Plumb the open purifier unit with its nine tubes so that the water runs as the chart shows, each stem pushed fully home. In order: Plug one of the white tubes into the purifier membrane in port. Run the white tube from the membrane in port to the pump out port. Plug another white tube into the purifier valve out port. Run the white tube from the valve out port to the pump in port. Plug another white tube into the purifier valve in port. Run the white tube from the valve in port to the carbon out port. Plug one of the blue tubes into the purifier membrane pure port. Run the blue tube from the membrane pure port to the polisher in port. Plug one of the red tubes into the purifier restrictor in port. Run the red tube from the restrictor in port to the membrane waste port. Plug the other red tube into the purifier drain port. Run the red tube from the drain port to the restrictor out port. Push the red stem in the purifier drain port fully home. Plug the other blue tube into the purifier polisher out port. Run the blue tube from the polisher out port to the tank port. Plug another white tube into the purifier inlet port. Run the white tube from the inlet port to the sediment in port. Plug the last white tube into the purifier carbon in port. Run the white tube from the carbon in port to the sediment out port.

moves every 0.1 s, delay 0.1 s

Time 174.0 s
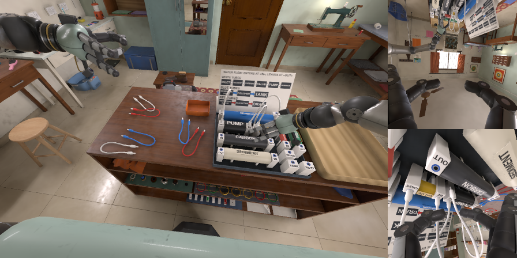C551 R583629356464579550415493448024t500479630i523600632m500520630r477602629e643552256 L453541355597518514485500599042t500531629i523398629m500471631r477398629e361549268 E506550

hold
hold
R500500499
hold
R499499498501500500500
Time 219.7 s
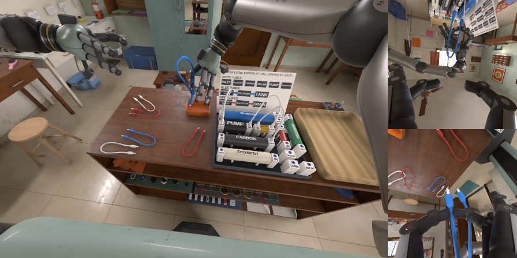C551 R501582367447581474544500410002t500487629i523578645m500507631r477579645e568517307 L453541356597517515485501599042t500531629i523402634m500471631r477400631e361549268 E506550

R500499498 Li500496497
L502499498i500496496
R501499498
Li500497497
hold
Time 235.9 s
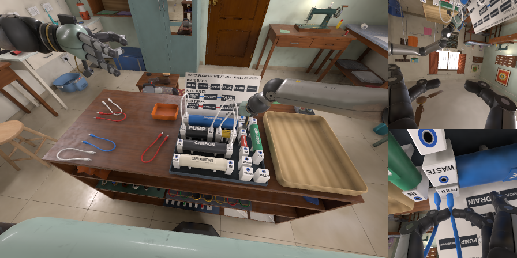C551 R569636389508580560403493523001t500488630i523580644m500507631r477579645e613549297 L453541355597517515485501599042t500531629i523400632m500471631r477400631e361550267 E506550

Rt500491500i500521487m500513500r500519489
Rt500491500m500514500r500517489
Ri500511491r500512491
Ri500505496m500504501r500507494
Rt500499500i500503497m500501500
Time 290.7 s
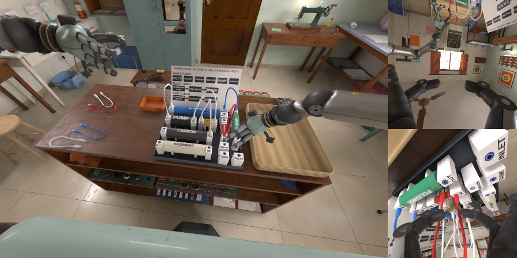C551 R553629355447580529445494417024t500478629i523602629m500520630r477602629e631541278 L452541356598517514486502599042t500531629i523397629m500471631r477397629e361549268 E506550

R512500516500482501500
R512499516500482501500
R511499515500483501500e483502521
R507499509500489501500e488505515
hold
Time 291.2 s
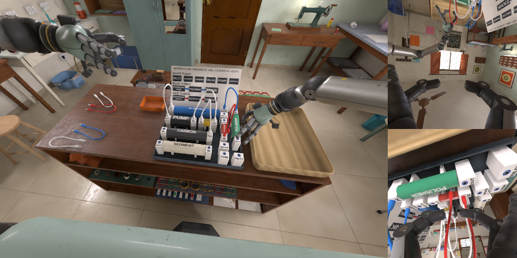C551 R559629363439579509476493403024t500478629i523602629m500520630r477602629e624541286 L452541356598517514485502599042t500531629i523397629m500471631r477397629e361549267 E506550

hold
hold
hold
R496506502499493501500
R492512504497486502500
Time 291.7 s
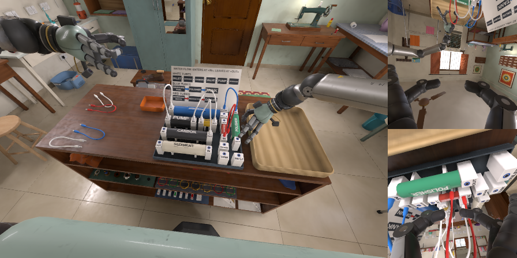C551 R559629363439579508477493403024t500478629i523602629m500520630r477602629e622542289 L452541356598516514485502599042t500531629i523397629m500471631r477397629e361549268 E506550

R489514506497484503500
R489513505497484503500
R489512503497485503500
R488510503498486502500
R487509501499489501500
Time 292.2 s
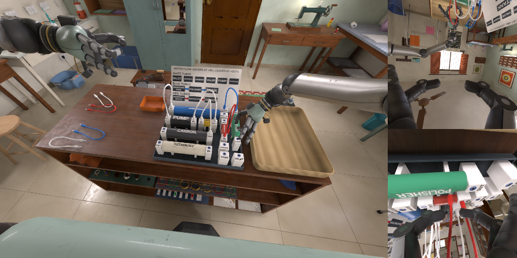C551 R553637366436575483510486401024t500478629i523602629m500520630r477602629e605546303 L452541356598517514485502599042t500531629i523397629m500471631r477397629e361549267 E506550

R486506499499493501500
R485504497499497501500
R486503496
R491501497
hold
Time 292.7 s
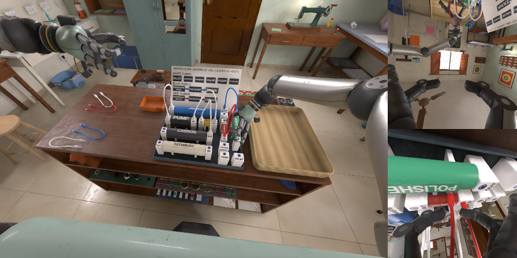C551 R545640365437574478517485403024t500478629i523602629m500520630r477602629e599548306 L452541356598516514485502599042t500531629i523397629m500471631r477397629e361549267 E506550

hold
hold
R502499498t500504500m500497500
R503500497t500505500m500495500
Rt500505500
Rt500504500m500495500
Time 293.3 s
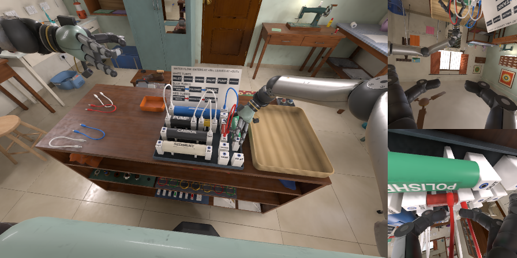C551 R546640365436574478516485402018t500481629i523602629m500517630r477602629e599548306 L452541356598516514486502599042t500531629i523397629m500471631r477397629e361549267 E506550

Rm500495500
R500499499t500503500m500495500
Rt500503500m500495500
Rt500504500m500495500
Rt500504500m500495500
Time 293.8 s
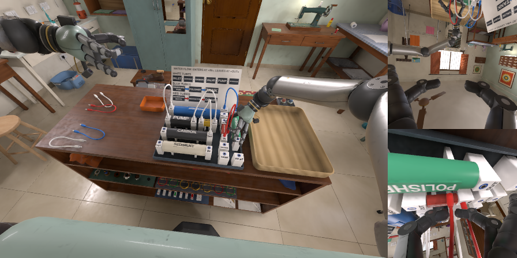C551 R545640365436574478517485402006t500486629i523602629m500510630r477602629e599548306 L452541356598516514486502599042t500531629i523397629m500471631r477397629e361549267 E506550

Rt500504500m500495500
Rt500505500m500495500
Rt500505499m500494499
Rt500504497i500499501m500493496r500499501
Rt500508494i500497503m500487491r500495504
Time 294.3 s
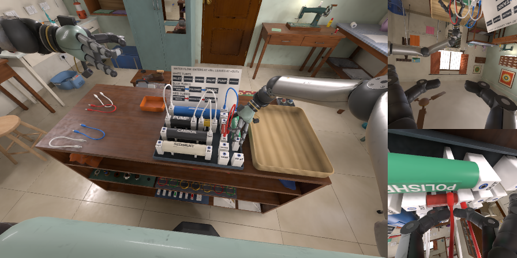C551 R545640365436574478517485402003t500488631i523602629m500508632r477602629e599548306 L452541356598516514486502599042t500531629i523397629m500471631r477397629e361549267 E506550

Rt500511492i500494505m500482488r500494505
Ri500494505r500494505
R501497498i500494505m500483489r500494505
R501489498501499500500i500494505r500493505
R501480498502498499500i500493505r500493505
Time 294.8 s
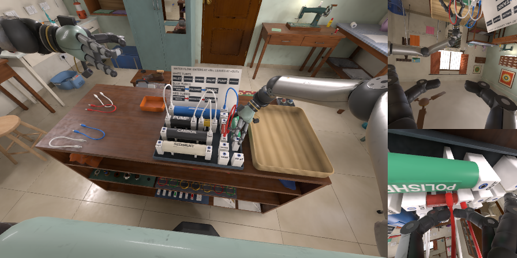C551 R545638365437574478517486402002t500488630i523595635m500508631r477594636e600547306 L452541356598516514486502599042t500531629i523397629m500471631r477397629e361549267 E506550

R500475497503497498500i500493504r500493504
R500473497504496498500i500493504r500493504
R500474499505497498500i500493504r500493504
R500477502505501498500i500493504r500493504
R501484507503506498500i500493504r500493504
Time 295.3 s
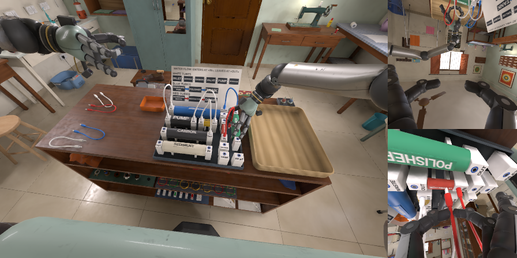C551 R545625365440578482520493402002t500488630i523584642m500508631r477584642e603536303 L452541356598516514486502599042t500531629i523397629m500471631r477397629e361549267 E506550

R502490511501511499500i500494503
R502495515501515500500
R502498517501518500500i500497501
R502498517500518500500r500499500
R502498517500518501500
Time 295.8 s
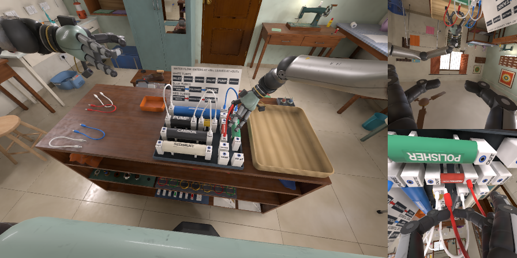C551 R546623374439579500492493401002t500488630i523578645m500508631r477579645e608538300 L452541356598516514486502599042t500531629i523397629m500471631r477397629e361549267 E506550

R502498518501518501500
R502498518501519500500
R501498518501519500500
R501499517500518500500
R501499517500518500500
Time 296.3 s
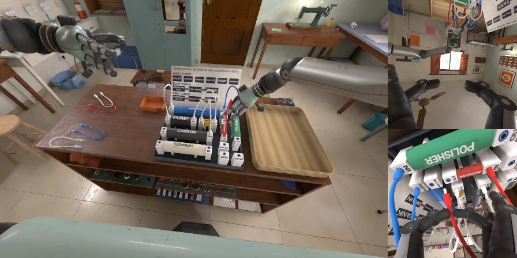C551 R546622385442579521459494409002t500488630i523578645m500508631r477578645e611543298 L452541356598516514486502599042t500531629i523397629m500471631r477397629e361549267 E506550

R502498518501518500500e497502502
R502498517501518500500
R501498515500517500500
R501499509500510501500
hold
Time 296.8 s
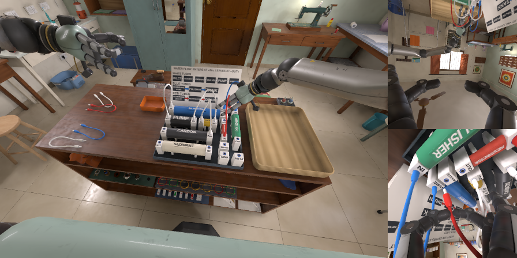C551 R547622394451579537434494425002t500488630i523578645m500508631r477578645e611544299 L452541356598516514486502599042t500531629i523397629m500471631r477397629e361549268 E506550

hold
hold
R501499499499501501500
R500503500497506504500
R499508501494511508500
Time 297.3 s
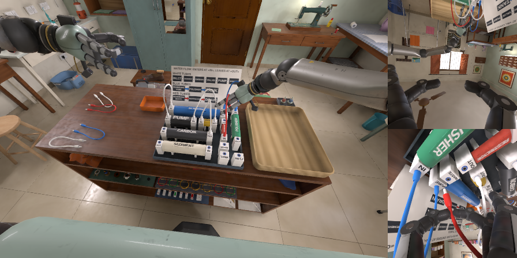C551 R547622395450578538431491428002t500488630i523578645m500508631r477578645e611545299 L452541356598516514486502599042t500531629i523397629m500471631r477397629e361549268 E506550

R499511501493512509500
R499511502494512509500
R498511502495509507500
R498511501497506505500
R498506500498503502500
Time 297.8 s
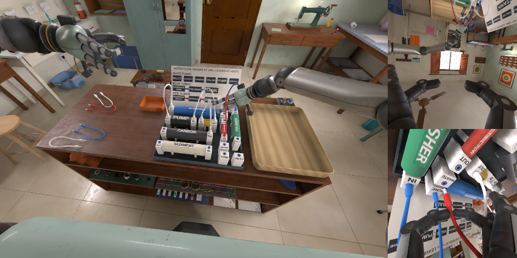C551 R546628396447575540422475442002t500488630i523578645m500508631r477579645e612552299 L452541356598517514486502599042t500531629i523397629m500471631r477397629e361549268 E506550

R500502499
R501499500500500500500
hold
hold
R501502499500499500500
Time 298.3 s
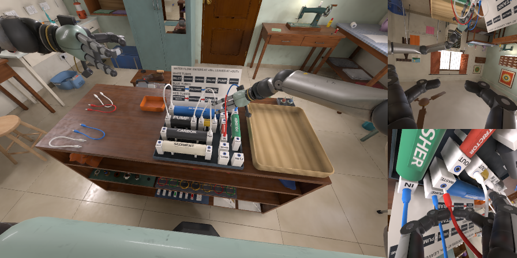C551 R545629396447575540421474444002t500488630i523578645m500508631r477579644e611553299 L452541356598516514486502599042t500531629i523397629m500471631r477397629e361549268 E506550

R501505500501499500500
R500506501
R499505501
R498505500
R498505500r500498501
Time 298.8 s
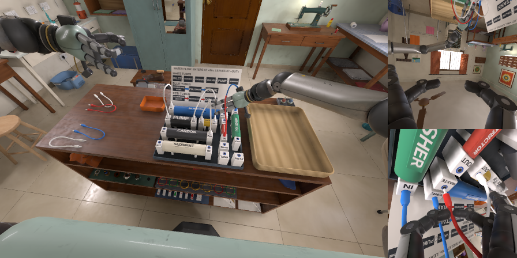C551 R545631397446574540422475443002t500488630i523578645m500508631r477579644e611554300 L452541356598516514485502599042t500531629i523397629m500471631r477397629e361549268 E506550

R499505500
R499506500
R499507499
R500509498
R501511497
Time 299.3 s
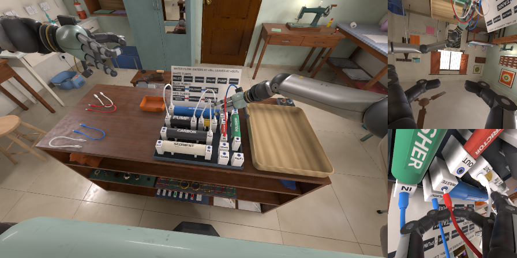C551 R545633397446574540422474443002t500488629i523581643m500508631r477579644e610556300 L452541356598516514486502599042t500531629i523397629m500471631r477397629e361549268 E506550

R501510497m500483490
R501509497
hold
hold
R501509497
R501511497
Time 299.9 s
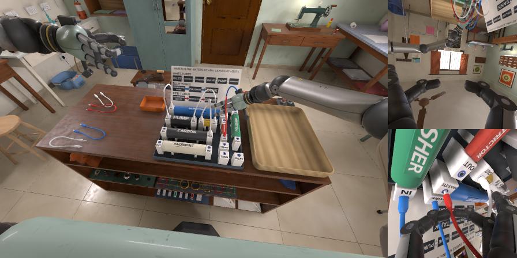C551 R545634397446574541422474443002t500489629i523581643m500508630r477579644e610556300 L452541356598516514486502599042t500531629i523397629m500471631r477397629e361549268 E506550

R502516495
R502519495
R502519495
R502520495m500483491
R501520496
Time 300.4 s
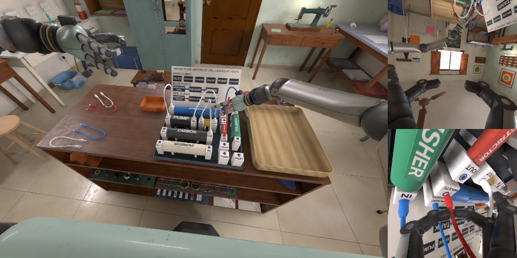C551 R545636398446573541422475442001t500489627i523583642m500508629r477579644e610558301 L452541357598516514486502599042t500531629i523397629m500471631r477397629e361549269 E506550

R500521496
R500522496t500509496
R499522496
R499522496
R500517496i500494503
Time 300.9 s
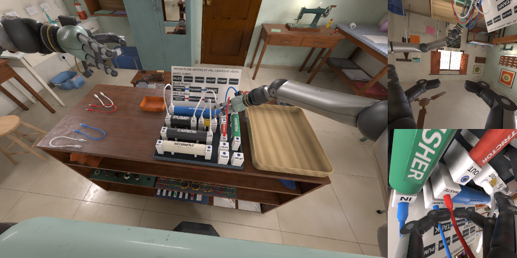C551 R545637398445573541422474443001t500489627i523585641m500508629r477579644e609559301 L452541357598516514486502599042t500531629i523397629m500471631r477397629e361549269 E506550

R500512496i500494503
R501507496
R501506497500500498500
Ri500495503
R501506497
